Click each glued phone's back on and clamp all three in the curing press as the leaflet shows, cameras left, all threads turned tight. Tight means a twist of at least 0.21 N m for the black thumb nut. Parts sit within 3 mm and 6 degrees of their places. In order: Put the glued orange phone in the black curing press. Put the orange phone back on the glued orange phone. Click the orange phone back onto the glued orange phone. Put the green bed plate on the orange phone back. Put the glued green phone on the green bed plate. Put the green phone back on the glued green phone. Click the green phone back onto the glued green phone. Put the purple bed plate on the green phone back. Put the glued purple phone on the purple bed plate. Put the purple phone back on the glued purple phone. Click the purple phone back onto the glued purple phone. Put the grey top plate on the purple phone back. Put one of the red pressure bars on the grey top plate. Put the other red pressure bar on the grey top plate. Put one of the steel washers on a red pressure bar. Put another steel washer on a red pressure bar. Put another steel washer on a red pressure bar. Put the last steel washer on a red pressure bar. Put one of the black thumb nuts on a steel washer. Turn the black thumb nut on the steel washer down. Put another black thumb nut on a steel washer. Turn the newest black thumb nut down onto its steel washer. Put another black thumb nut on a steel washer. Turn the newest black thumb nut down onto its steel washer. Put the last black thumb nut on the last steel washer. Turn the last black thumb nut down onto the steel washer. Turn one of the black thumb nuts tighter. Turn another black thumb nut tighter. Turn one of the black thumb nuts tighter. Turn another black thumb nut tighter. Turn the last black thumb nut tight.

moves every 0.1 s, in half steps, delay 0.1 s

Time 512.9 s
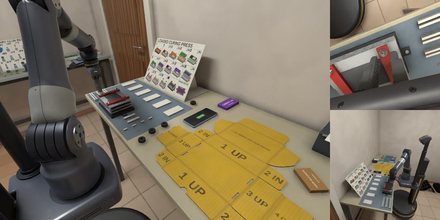C530 R413586454500600500447500585022e421490380

R505524590500502500500
R506524592
R506524592500502500500
R506524589
R506524589503502500500
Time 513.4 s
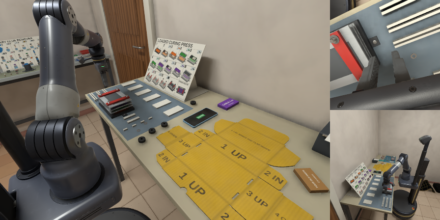C530 R414589478501600499449501586026e421503399

R506526586503502500500
R503544555
R502562525
R500542506
R500512500
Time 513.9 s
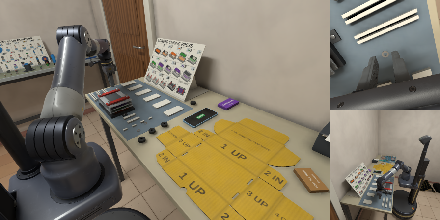C530 R416601496501600499450501587026e421522415

hold
hold
R498498499
R501500498500502500497
R511512499
R523524501
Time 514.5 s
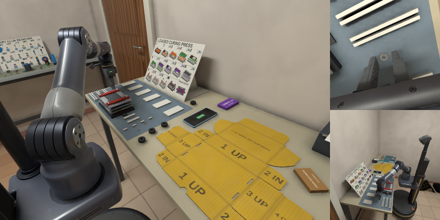C530 R416602496501600500450500587025e421522415

R518526500
R507522498
R500520497
R500520497
hold
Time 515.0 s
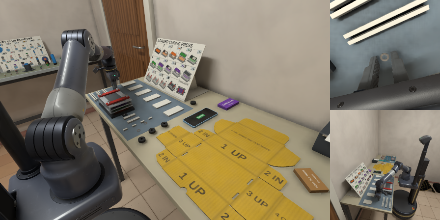C530 R419609497501600500451500587023e422525417

R501502498
hold
R501502498500500500496
hold
R501502498500500500496
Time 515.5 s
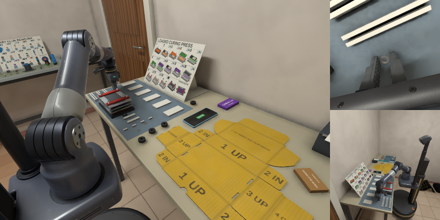C530 R419610497500600500451500587019e422525417

hold
R501502498500500500496
hold
R500502497500500500496
hold
R500502497500500500505
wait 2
R504466493
R507430482
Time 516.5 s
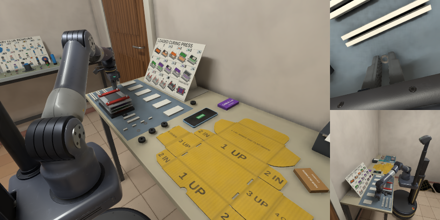C530 R419610497500600500451500587014e422525417

R513416469
R519424456
R525438443
R528450432
R532462425
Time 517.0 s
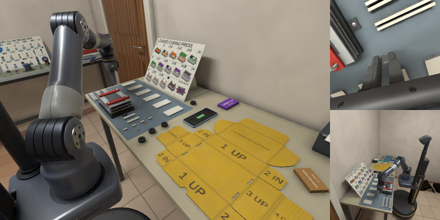C530 R423591486500600501451500587014e424510406

R533470426
R532482428
R529494435
R516498459
hold
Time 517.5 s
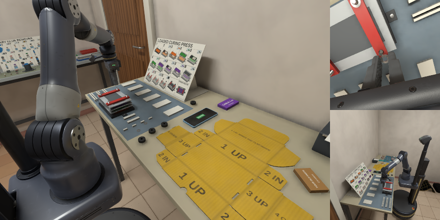C530 R431586469500600500451500587014e428496390

hold
hold
R501514498
R501528498
R501526498
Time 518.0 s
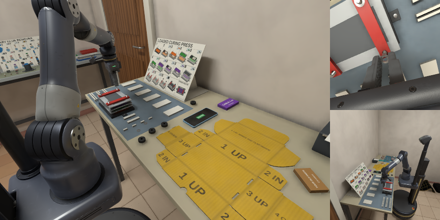C530 R431587467500600500451500587014e428496390

R501514498
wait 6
R500498497
hold
hold
hold
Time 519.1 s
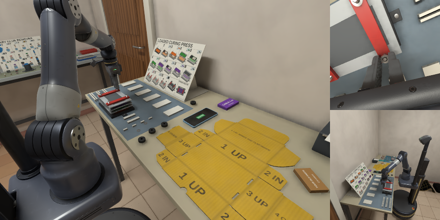C530 R432591467500600500451500587014e428497391

R500506497
R500512497
R501510498
hold
hold
hold
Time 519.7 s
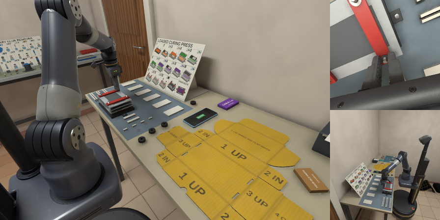C530 R432593467500600500451500587014e428497392

R500498497500498500510
R500498497500498500508
R500498497500500500500
hold
R501474498500510500500
R503432497500524500500
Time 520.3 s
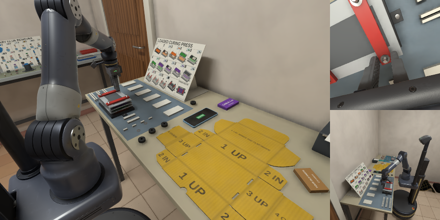C530 R431593467500600500450500587022e428497391

R514418478500538500500
R533440449500546500500
R549476429500544500504
R556506419500540500500
R559522414500538500500
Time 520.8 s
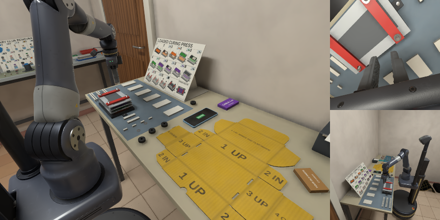C530 R436579460500600500478500598022e430490380

R558526416500536500500
R558526416498536499500
R558526413498536499500
R559526414500536500500
R559526414500536500500
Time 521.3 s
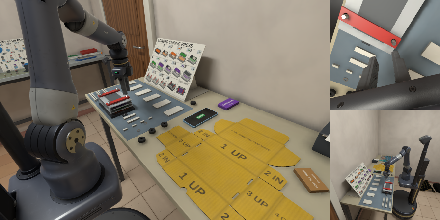C530 R452585437500600500514500599026e434484365

R558528416498534499500
R557530417498534499500
R548542428500530500500
R535560449500522500500
R520556470498512499500
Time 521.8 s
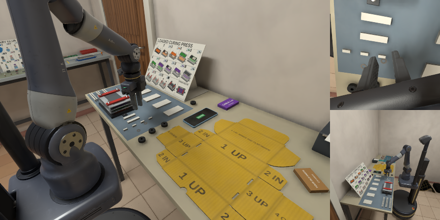C530 R468595412500600500547500588026e437482357

R509530486
hold
hold
hold
hold
R512506489500500500497
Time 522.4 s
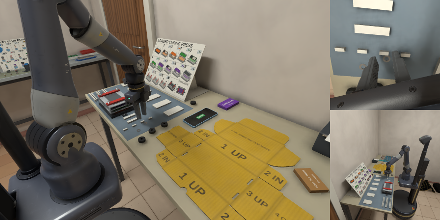C530 R471603409500600500552500585026e440483360

R524516481
R519520484
R507518495
R501518498
R500518500
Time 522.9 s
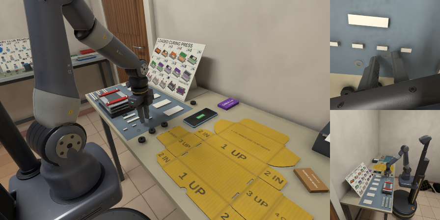C530 R474607406500600500552500585023e443484361

R500518500
R500516497
R500510497
hold
R500502497500500500496
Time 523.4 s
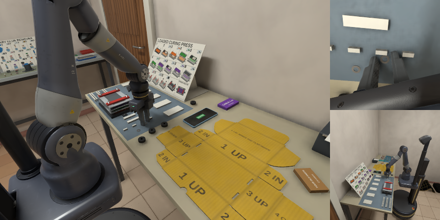C530 R474611406500600500552500585023e445485364

hold
R500502497500500500496
hold
R501502498500500500496
hold
R500502500500500500496
R498502499500500500505
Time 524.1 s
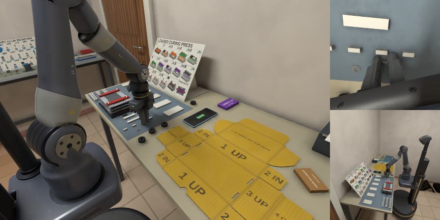C530 R474611406500600500552500585015e445485364

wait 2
R495460506500500500490
R487420518
R472412536
R459430555
R452452569
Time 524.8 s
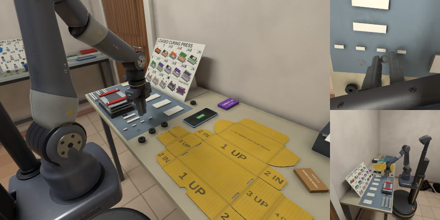C530 R472600409501600500552499585014e438483358

R445468577
R442476582
R442480582
R443482580
R447482575
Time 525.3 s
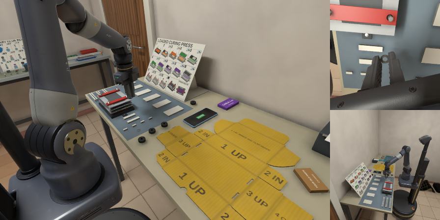C530 R458589430501600500552500585014e435484365

R467488545
R488496514
hold
R503498497
hold
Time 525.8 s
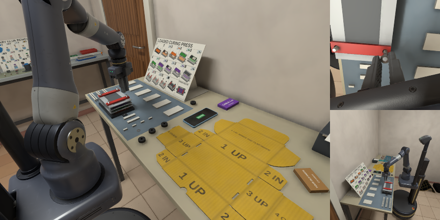C530 R449586443500600500552500585014e433486371

hold
R501514498500500500505
R501528498
R501526498
R500514497
hold
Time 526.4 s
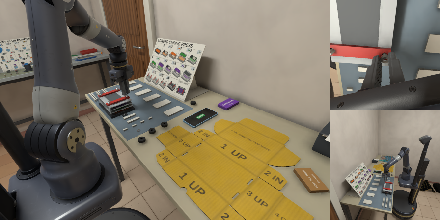C530 R449590443500600500552500585015e434487373

R500500497
hold
hold
R501506498
R501514498
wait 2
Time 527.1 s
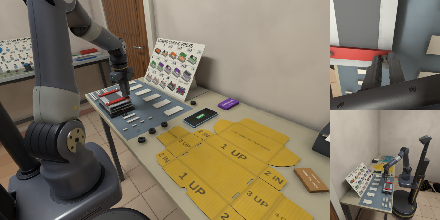C530 R449593443500600500552500585015e434488374

hold
R500500497500500500510
R500500497500500500507
hold
hold
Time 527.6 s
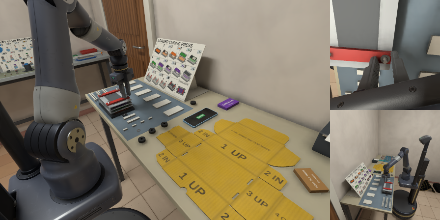C530 R449593443500600500552500585022e434488375

R501478496500502500500
R504442493500506500500
R511446475502510501500
R521488444500510500500
R527524421500510500504
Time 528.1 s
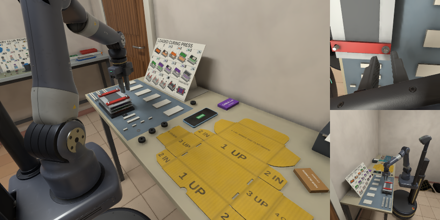C530 R450585440500600500555500583022e433485369

R530534415500508500500
R530534415500508500500
R531534416500510500500
R530534418500510500500
R530534418498510499500
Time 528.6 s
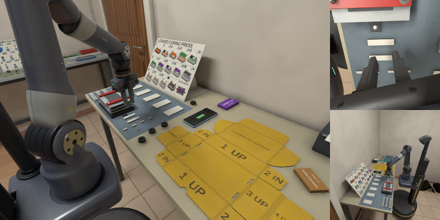C530 R457594419500600500563500578026e434482358

R530534418498508499500
R530532418500508500500
R524526434500508500500
R511512468
hold
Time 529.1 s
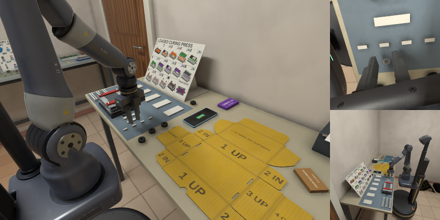C530 R465603398500600501569500573026e435481351

hold
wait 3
R500500500
hold
hold
hold
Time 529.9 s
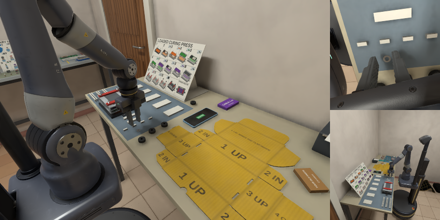C530 R465603397500600500569500572026e435481351

R512508486500500500497
R521516478
R516520484
R505520494
R501518498
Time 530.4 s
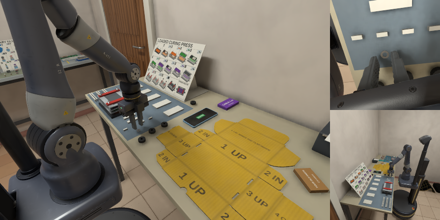C530 R468606394500600500569500572023e437481352

R500516497
R500518497
R500518500
hold
hold
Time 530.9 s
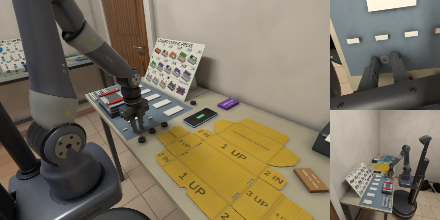C530 R468611394500600500569500572023e440483356

R500504500500500500496
hold
hold
R501504498500500500496
hold
R498504499500500500496
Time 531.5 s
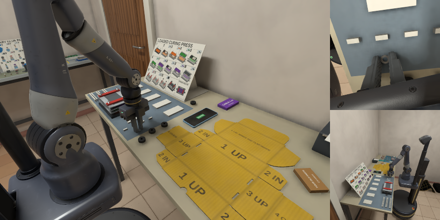C530 R468611394500600500569500572015e440483356

hold
R501504498500500500496
hold
R501504498500500500505
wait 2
R491468508500500500490
R477432518
R462426533
R450442544
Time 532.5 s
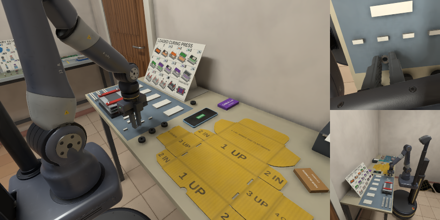C530 R466604396501600500569500572014e435481351

R439458553
R435468558
R433476561
R433478561
R431478560
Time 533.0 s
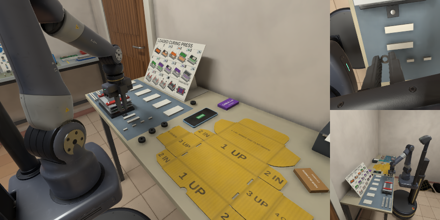C530 R452593409501600500569499572014e430480349

R433478561
R433480561
R438480555
R462488533
R488496511
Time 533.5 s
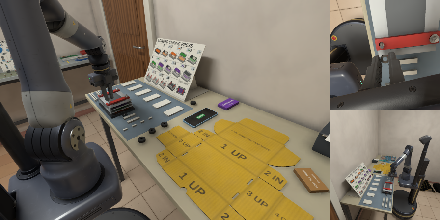C530 R432587427501600500569500572014e427482357

hold
hold
hold
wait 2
R503498497
hold
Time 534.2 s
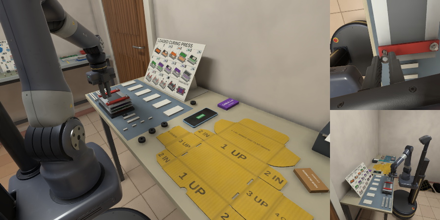C530 R430586429500600500569500572014e427482358

hold
hold
R500514497500500500505
R500528497
R498526499
R500516497
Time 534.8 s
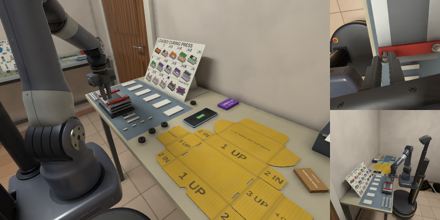C530 R430589429500600500569500572015e427482360

R501506498
hold
hold
hold
R501508498
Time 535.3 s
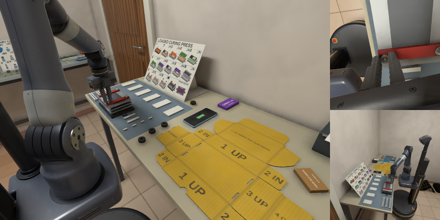C530 R430591429500600500569500572015e427483361

R501514498
R500510497
R500502497
hold
hold
R501500498500500500510
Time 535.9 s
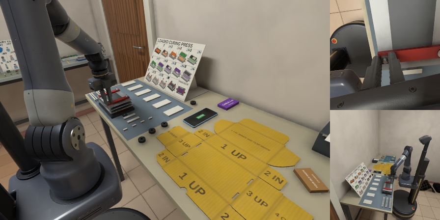C530 R430593429500600500569500572015e427483363

R501500498500500500507
hold
hold
R503492497500498500500
R509464492500494500500
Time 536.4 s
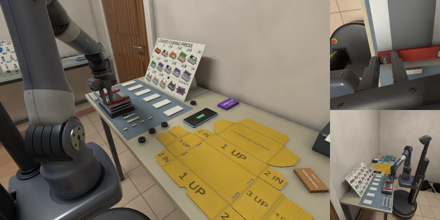C530 R430594429500600500569500572022e427483363

R520440483500488500500
R542462465502486501500
R563502451500488500517
R575522443500488500500
R575526443500488500500
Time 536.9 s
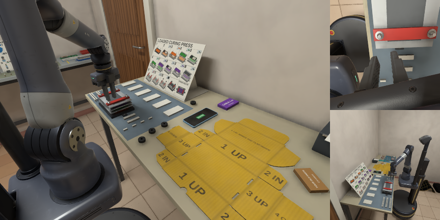C530 R439587422500600500562500579022e429481353

R575526443500488500500
R573526444498488499500
R576526441498488499500
R575526443500488497500
R575526443500488497500
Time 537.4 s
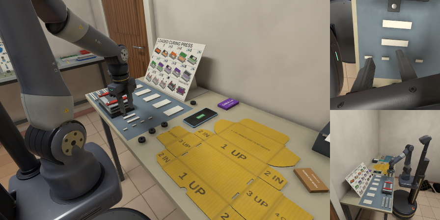C530 R457593408500600500553500585038e432480349

R573526441498488499500
R575526443500488500500
R569524446500488500500
R544516466498492499500
R516506487
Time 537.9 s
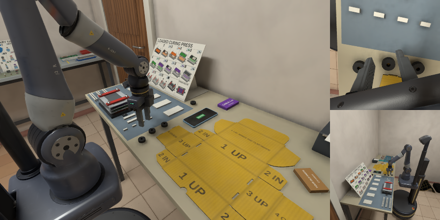C530 R476600392499600500544500590039e438481350

hold
R500498500
R503500500501500498497
R514514496
R522528492
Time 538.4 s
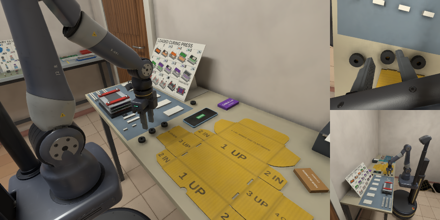C530 R480601390500600500541500591036e439481350

R517530496
R505528497
R498528499
R498526499
R498516499
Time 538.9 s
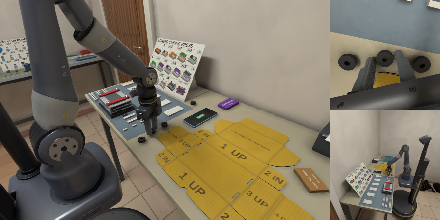C530 R483609389500600500541500591036e445483355

hold
R501504498500500500493
hold
R498504499500500500493
hold
